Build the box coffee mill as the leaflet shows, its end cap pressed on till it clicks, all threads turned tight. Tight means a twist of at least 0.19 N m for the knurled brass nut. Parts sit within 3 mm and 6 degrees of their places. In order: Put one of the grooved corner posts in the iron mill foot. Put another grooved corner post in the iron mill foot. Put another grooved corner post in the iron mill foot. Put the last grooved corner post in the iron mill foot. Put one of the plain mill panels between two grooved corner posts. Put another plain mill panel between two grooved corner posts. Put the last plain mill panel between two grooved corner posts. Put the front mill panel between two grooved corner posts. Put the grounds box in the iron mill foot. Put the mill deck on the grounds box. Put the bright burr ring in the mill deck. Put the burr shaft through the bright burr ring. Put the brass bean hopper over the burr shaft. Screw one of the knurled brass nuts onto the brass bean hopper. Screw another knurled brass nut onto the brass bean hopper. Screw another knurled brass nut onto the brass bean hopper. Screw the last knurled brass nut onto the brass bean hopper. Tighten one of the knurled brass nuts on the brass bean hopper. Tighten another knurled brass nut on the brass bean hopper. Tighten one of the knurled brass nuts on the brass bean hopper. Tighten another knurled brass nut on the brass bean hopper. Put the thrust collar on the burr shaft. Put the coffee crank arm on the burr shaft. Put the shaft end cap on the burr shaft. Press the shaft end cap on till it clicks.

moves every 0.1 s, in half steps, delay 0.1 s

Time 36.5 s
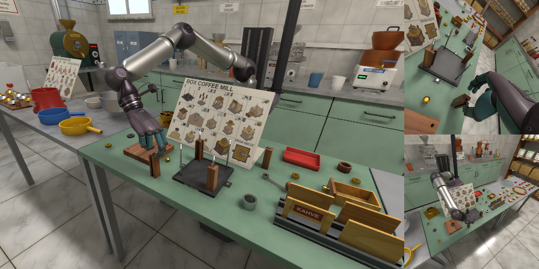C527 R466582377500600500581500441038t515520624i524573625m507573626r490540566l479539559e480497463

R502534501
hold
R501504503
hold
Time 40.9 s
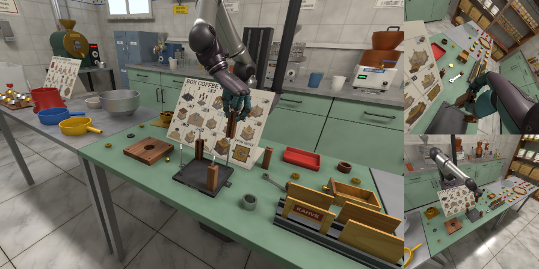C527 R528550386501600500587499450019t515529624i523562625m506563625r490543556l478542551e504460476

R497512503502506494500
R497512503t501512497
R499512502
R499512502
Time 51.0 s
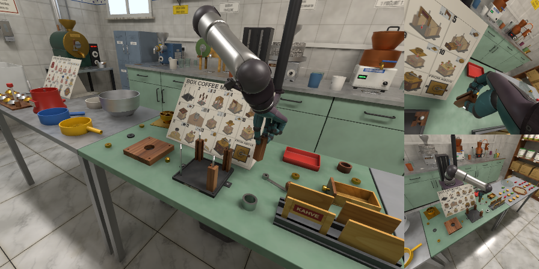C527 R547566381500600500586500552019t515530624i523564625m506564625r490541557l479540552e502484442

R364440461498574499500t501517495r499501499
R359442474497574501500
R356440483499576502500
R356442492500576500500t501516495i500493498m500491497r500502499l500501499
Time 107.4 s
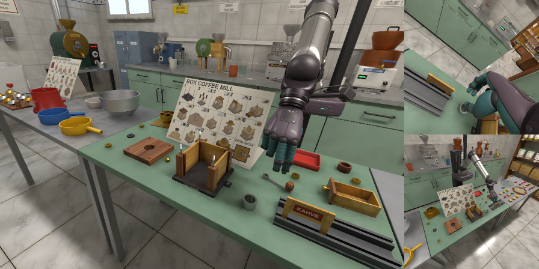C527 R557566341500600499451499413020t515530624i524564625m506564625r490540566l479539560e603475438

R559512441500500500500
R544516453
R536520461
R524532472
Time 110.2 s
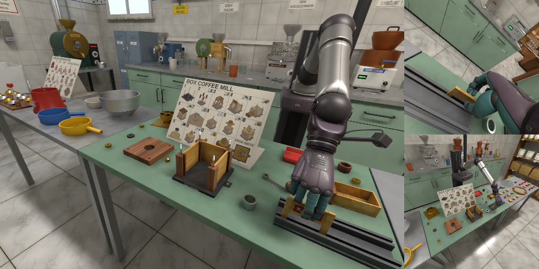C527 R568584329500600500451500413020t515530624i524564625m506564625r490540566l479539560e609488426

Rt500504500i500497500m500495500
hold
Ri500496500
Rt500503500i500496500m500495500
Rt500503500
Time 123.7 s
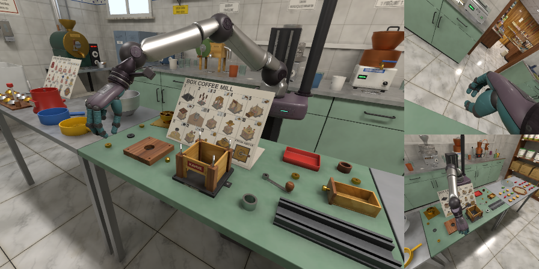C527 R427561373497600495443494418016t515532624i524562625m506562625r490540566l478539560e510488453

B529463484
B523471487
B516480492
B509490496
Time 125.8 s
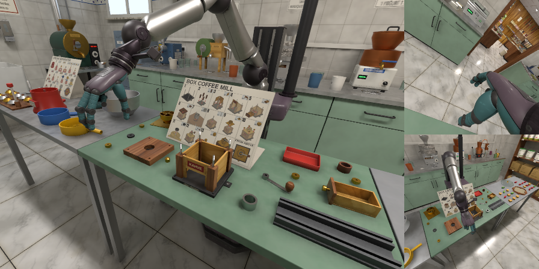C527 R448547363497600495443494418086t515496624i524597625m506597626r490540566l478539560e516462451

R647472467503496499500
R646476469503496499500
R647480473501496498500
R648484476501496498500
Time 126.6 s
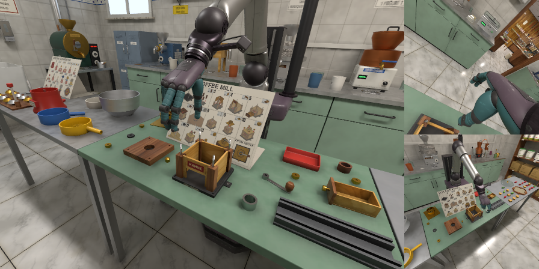C527 R500542353498600497447497415086t515496624i524597625m506597626r490540566l478539560e547449450

R650510491500496500500
R649516495500496500500
R649522499501494498500
R647526501
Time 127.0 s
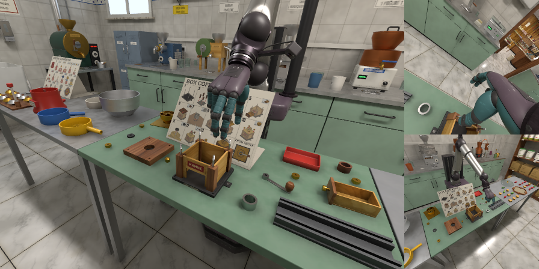C527 R526545351498600497449497414086t515496624i524597625m506597626r490540566l478539560e559447451

R646532504503496499500
R645536506502496501500
R646542511503496499500
R643544512501496498500
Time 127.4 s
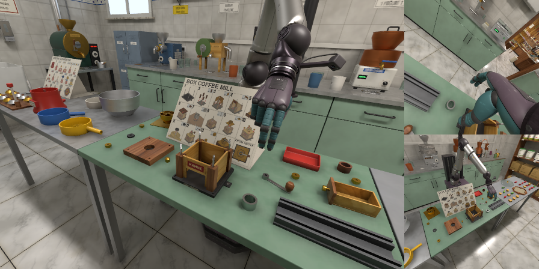C527 R552551352499600498451498413086t515496624i524597625m506597626r490540566l478539560e570448450

R642546514501496498500e557512485
R640550515500496500500e560516482
R639554517500496500500e566522479
R636560520501496498500e574526479
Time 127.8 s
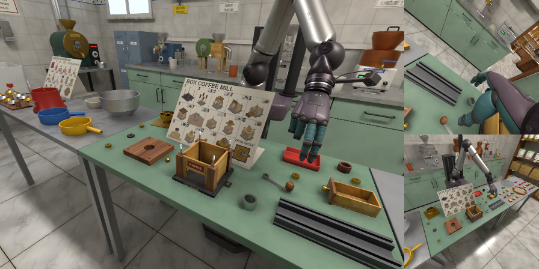C527 R577560354499600499454498411086t515496624i524597625m506597626r490540566l478539560e580450447

R634564522503496499500
R629568522503496499500
R624572521
R611574521501496498500
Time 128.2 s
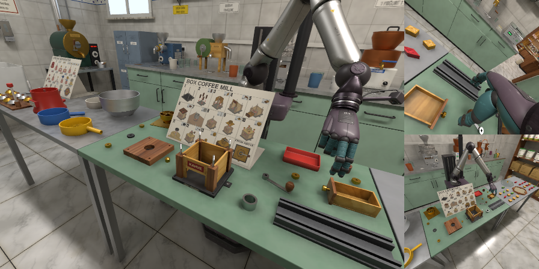C527 R600572357499600500455500410086t515496624i524597625m506597626r490540566l478539560e594457443

R581570517
R547562511
R519540506
hold
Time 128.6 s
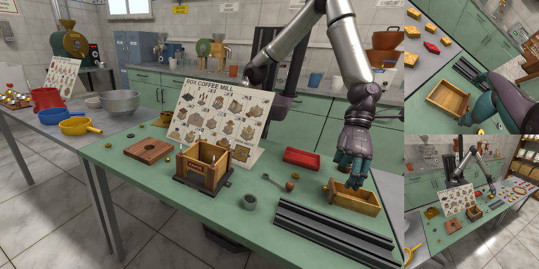C527 R611583359500600500457500410086t515496624i524597625m506597626r490540566l478539560e605464440

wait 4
R497498501
R497498503
hold
hold
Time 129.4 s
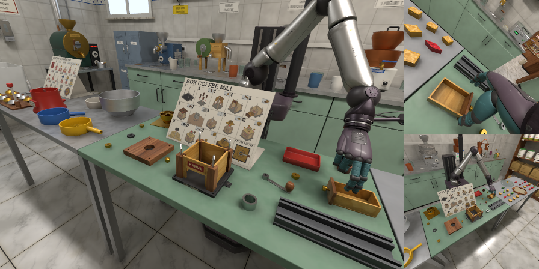C527 R611584359500600500457500410086t515496624i524597625m506597626r490540566l478539560e605464440

hold
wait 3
R497518501500498500500
R497538501
R497556501
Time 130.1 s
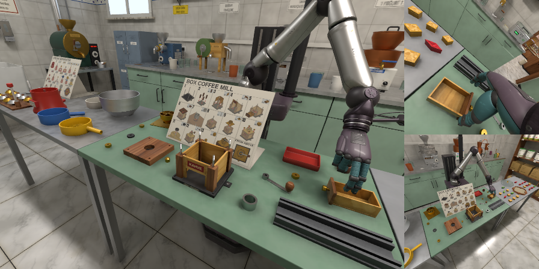C527 R611586359500600500457500410086t515496624i524597625m506597626r490540566l478539560e607465439

R499558502
R499556502
R499550502
R499534504
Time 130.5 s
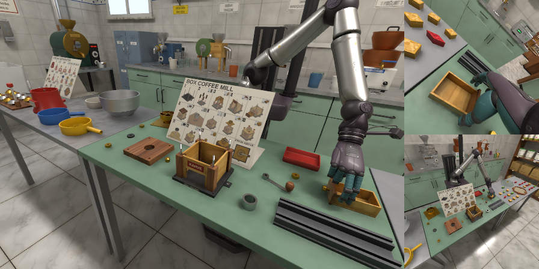C527 R611596359500600501457501409086t515496624i524597625m506597626r490540566l478539560e614473436

hold
hold
hold
Rt500506500i500494500m500495500
Rt500512500i500488500m500489500
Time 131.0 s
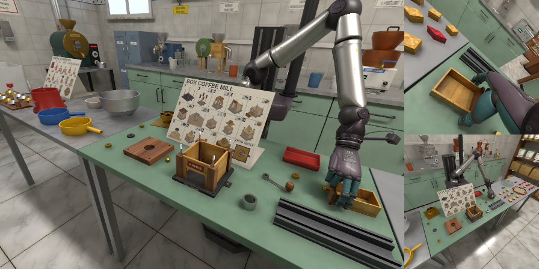C527 R611599359500600500457500410086t515496624i524597625m506597626r490540566l478539560e616475436

Rm500489500
Rt500509500i500496500m500496499l501500499
Rt501522498i499490500m500490498r500500498l501500497
Rt502535495i499483499m500485497r500500497
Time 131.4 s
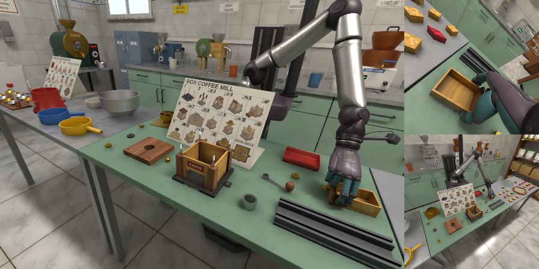C527 R611599359500600500457500410067t515506625i524588625m506588625r490540565l479539559e616475436

R497494501t502531496i499484499
R497478501t501527496i499483499m500484498r500500497l501500497
R497460501t501523498i499486500m500487499r500500497
R494446500498494499500t501519498i499489500m500490499e459460510
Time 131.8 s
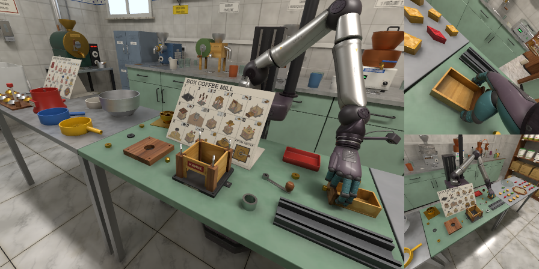C527 R611597359500600500457500410064t515508625i524587625m506587625r491540562l479539556e614472437

R484444499499486502500t501517499i499491500m500492499r499500497l500500498
R470450495500480500500t501515499i499492500l500500498
R456456492500476500500t501514499m500493499r500501497
R435456488500466500500r500501498l500501498
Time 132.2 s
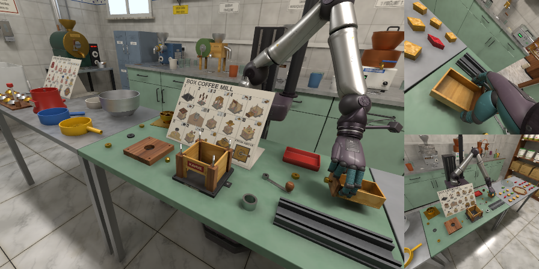C527 R607588358500600500465500406065t515507625i524587626m506587625r490540559l479539553e606465438

R418452486500458500500
R414456485500458500500r499501499
R424464488500464500500
R433472491500468500500t500514500i500493500r500501499l500501499
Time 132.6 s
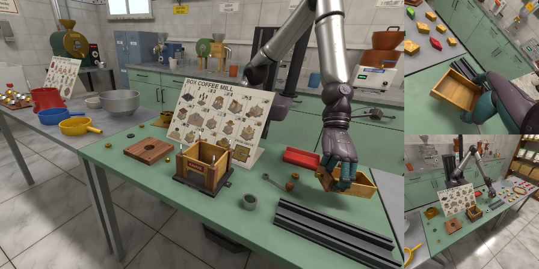C527 R594581356499600500488500401065t515506624i523587626m506587625r490541557l479540552e592458437

R438474491501472498500
R439476493501474498500
R443478494500476500500r500502499l500501500
R447478496498476499500t501517499i499491499m499492499e370494494
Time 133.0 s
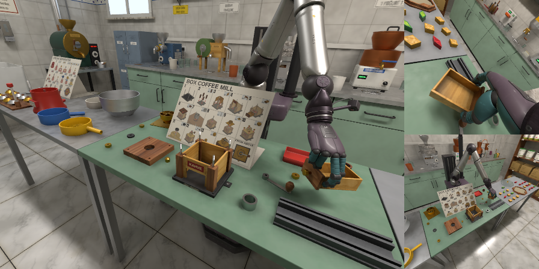C527 R583577354500600501505501400066t515506625i524587626m506587625r490542556l478541551e570455435

R449480494498478499500t501519498e364504499
R447480494501478498500t501519499e358512503
R447482494501478498500t501517499e353524508
R441478494501476498500t501515499i500492500m500493499
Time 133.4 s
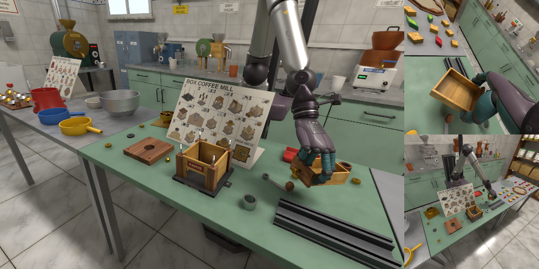C527 R575573353499600500518501402065t515507624i523587625m506587625r490543556l478542551e546456435

R433476493498472499500t501513499i500493500m500494499
R425474493498470499500t501512500m500495500e341558531
R417472490498468499500i500494500
R401468489500462500500t500511500
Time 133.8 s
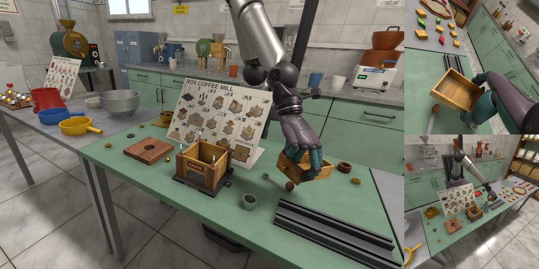C527 R563570351499600500534500406066t515506624i524587625m506587625r490543556l478542551e519465440

R376464488500456500500i500495500
R357460488501452498500t500512499i499494500
R350460490499450497500t501513499
R352464490501452498500i499493500
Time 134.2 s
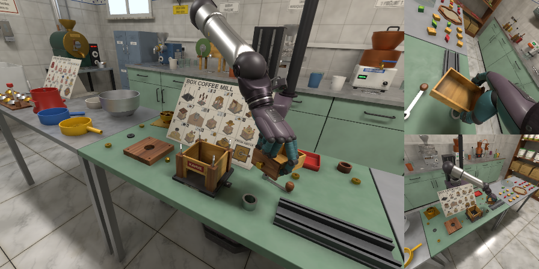C527 R542564349499600500557501418066t515506624i524587625m506587625r490543556l478542551e493487449

R354470491500456500500t501512500
R354474491500458500500
R355480494499460502500t500510500i500495500e483570474
R356492496499464502500m500496499
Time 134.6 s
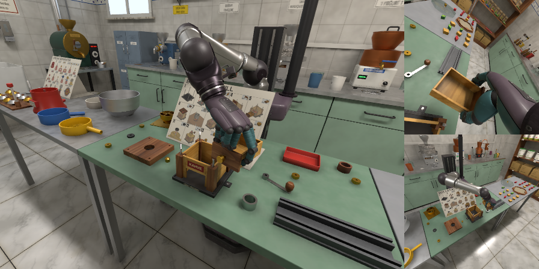C527 R515558347500600500577500436066t515506624i523587625m506587625r490543556l478542551e486502450

R367506497501468503500
R396526498502476501500
R429542498502482501500t500511500i500494500m500495500
R460554500501488503500
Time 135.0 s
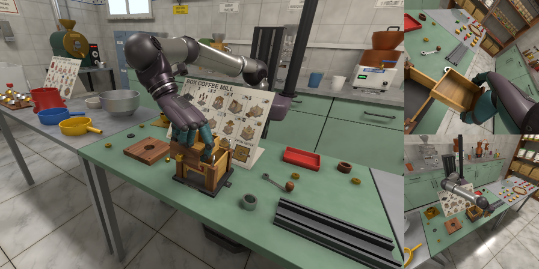C527 R493560347501600499587499451066t515506624i524587625m506587625r490543556l478542551e486511443

R479558500501490503500
R491560501501492503500
R497558501499494502500
R499558502499496502500
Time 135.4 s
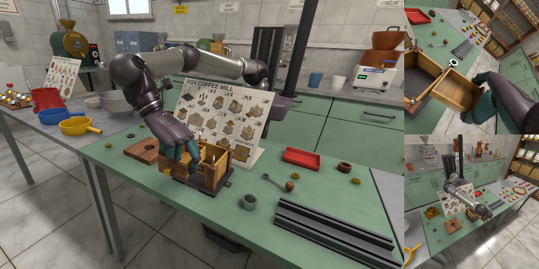C527 R489571346500600500590500456066t515506624i524587625m506587625r490543556l478542551e486517440

R501562503499496502500e497538495
R502572501e498546493
R502578501
R502578501
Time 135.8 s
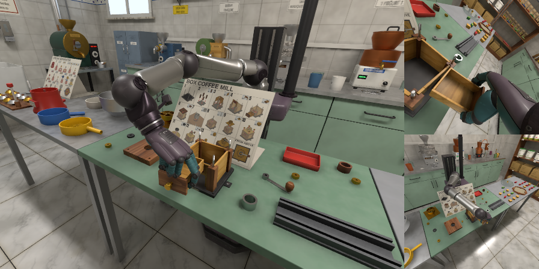C527 R489583346499600500591501458066t515506624i524587625m506587625r490543556l478542551e486523439

R501566503
R502540501
R502520501
hold
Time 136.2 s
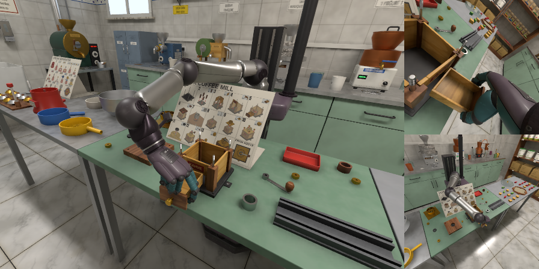C527 R489593346499600500591501458066t515506624i524587625m506587625r490543556l478542551e486528439

hold
hold
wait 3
R508502507
R512506510
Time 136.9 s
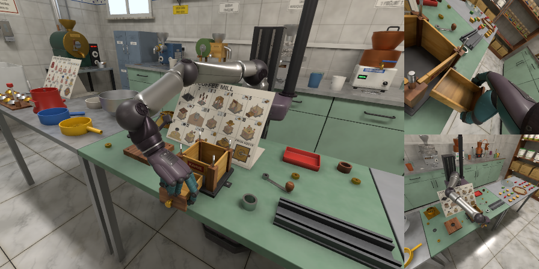C527 R489593346499600500591501458066t515506624i524587625m506587625r490543556l478542551e486528439

R511508512498502499500
R507508511
R501506511
R503504509500500500500
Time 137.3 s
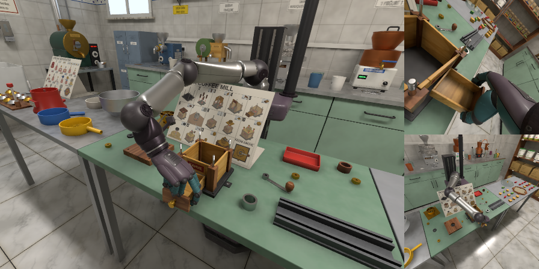C527 R490595347499600499591501458066t515506624i524587625m506587625r490543556l478542551e484528441

R503502509
R503500509
R506500508
R506500506t503512500
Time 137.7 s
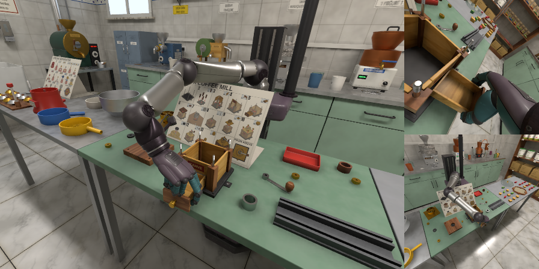C527 R491595348498600499590501457066t514506624i524587625m506587625r490543556l478542551e484528442

R504500506501502498500
R501500509501506498500i499495500
R498500512501508498500t505513500
R498500514500510500500
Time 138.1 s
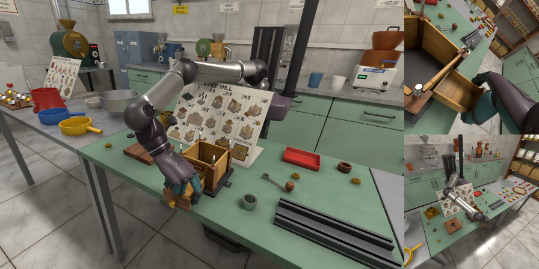C527 R491595349499600499590501455066t514506624i523586625m506586625r490543556l478542551e483527443

R500498515500510500500i500494500
R500498515500508500500
R501498511500506500500
hold
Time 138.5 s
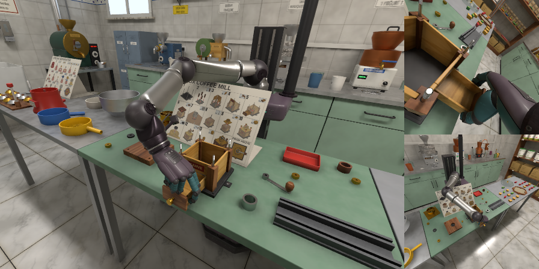C527 R490595350498600499587501450066t515505624i522586625m506586625r490543556l478542551e482526447

hold
hold
R499500496503498497500
R495500488505496497500
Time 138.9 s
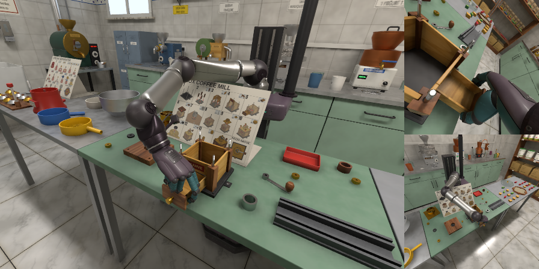C527 R490595350498600499586501450066t516505624i523586625m506586625r490543556l478542551e482526446

R498498480505490497500t501513500
R501496477503484499500
R503496484501484498500t498513499
hold
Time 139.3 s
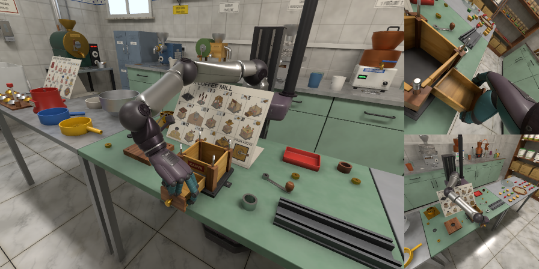C527 R489594347500600501590501456066t516506624i523587625m506586625r490543556l478542551e485528439

R503500499
R504500499
Rt501511500i500494500
Rt501510500i500495500m500496499
Rt501509500
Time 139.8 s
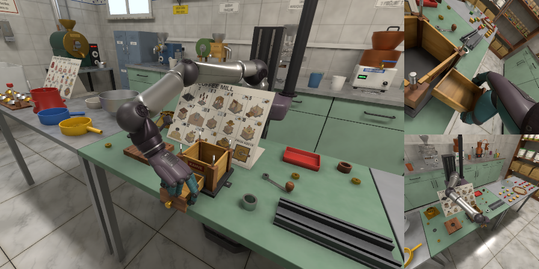C527 R489594347500600501591500458066t515506624i523587625m506586625r490543556l478542551e486528438

Rm500497499r499500501
Rt501510500m500497500
hold
hold
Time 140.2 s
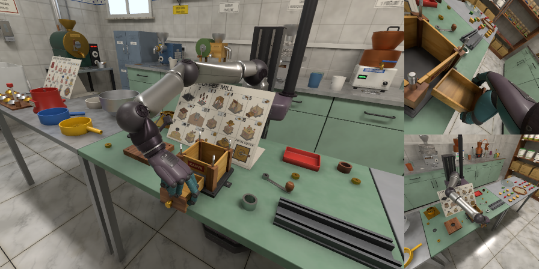C527 R489594347500600501591500458066t515506624i523587625m506587625r489543556l478542551e486528438

Rt501511500m500496500r500500499
hold
Ri500494500
hold
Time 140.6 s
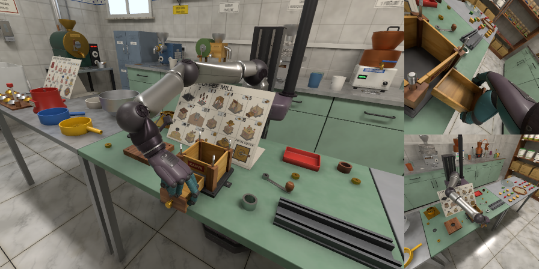C527 R489594347500600501591500458066t515506624i523587625m506587625r490543556l478542551e486528438

hold
R507498504499496502500
R510498507497492503500
R512500510497492503500
R508504509
R503504509500498500500
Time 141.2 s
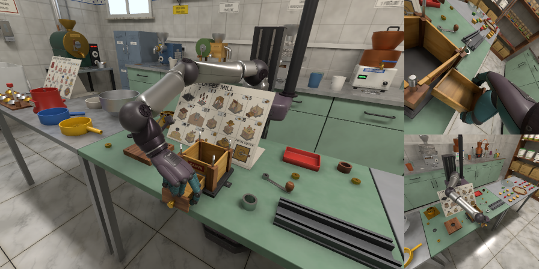C527 R491594347498600500592501461066t515506624i523587625m506587625r490543556l478542551e485527439

R501504509
R501502509
R503500509
R504500508
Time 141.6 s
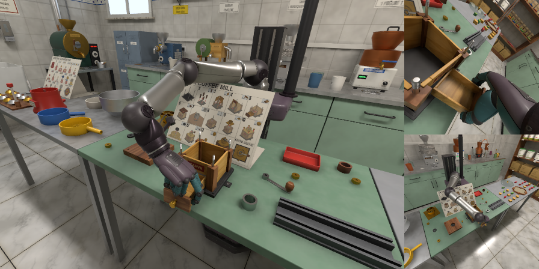C527 R491595348498600500592502462066t515506624i523587625m506587625r490543556l478542551e485527440

R506498506
R504500506501502498500e498510506
R501498509501506498500
R498500512501508498500
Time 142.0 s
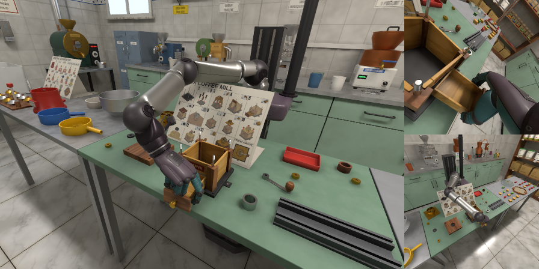C527 R491595348498600500592502461066t514506624i523587625m506587625r490543556l478542551e484528441

R498500514500510500500
R500500515500510500500t504512500
R500500515500508500500
hold
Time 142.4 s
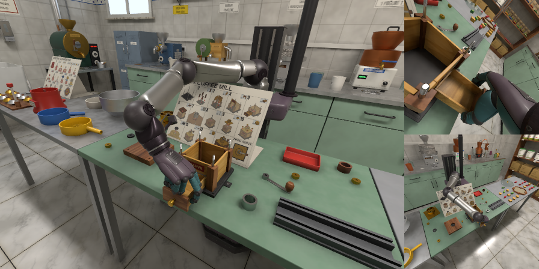C527 R491595350498600500589502455066t514506624i523587625m506586625r490543556l478542551e483527445

hold
hold
R497500495503500499500
R494498487505498497500
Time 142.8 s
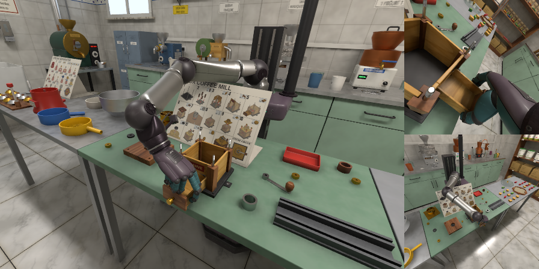C527 R491595350498600500589502454066t515505624i523587625m506586625r490543556l478542551e483527445

R496496480505490497500
R500496479503482499500
R505496485
hold
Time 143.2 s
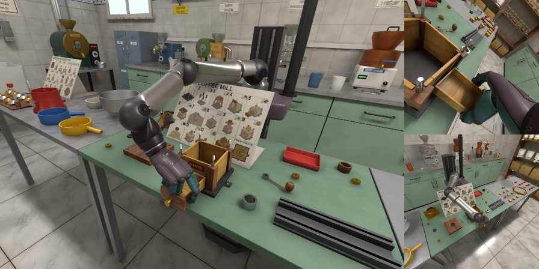C527 R489594348499600502591502460066t516506624i523587625m506586625r490543556l478542551e486528438

Rt500511500i500494500
hold
hold
hold
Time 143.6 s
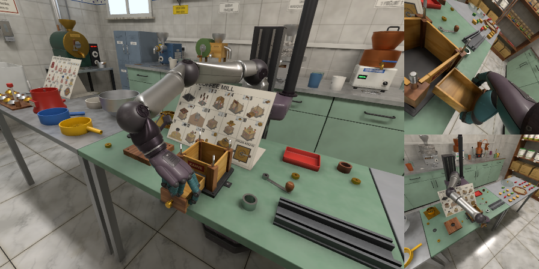C527 R490594347499600502592502461066t516506624i524587625m506586625r490543556l478542551e486528437

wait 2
R503500505498492499500
R503498509494484498500
R505502510
R506504508
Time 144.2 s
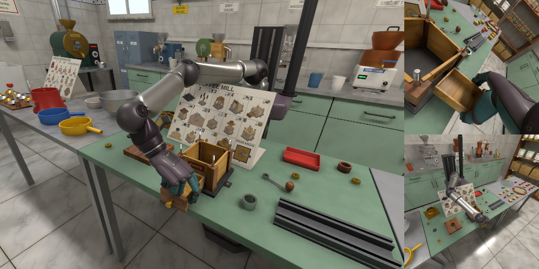C527 R490594348499600500594501466066t516506624i524587625m506586625r490543556l478542551e486528437

R506506508
R504504508500498500500
R503502509
R503500509
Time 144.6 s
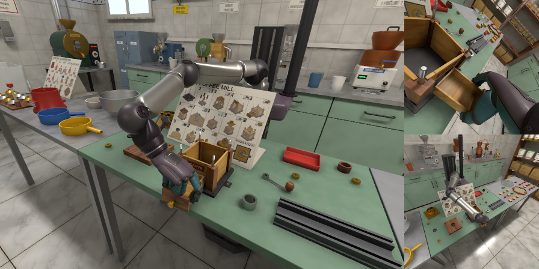C527 R491595348499600499595500468066t516506624i524587625m506586625r490543556l478542551e486529438

R504500508
R504500506
R503500505501504498500t500512500i500494500m499496499
R500500506501506498500
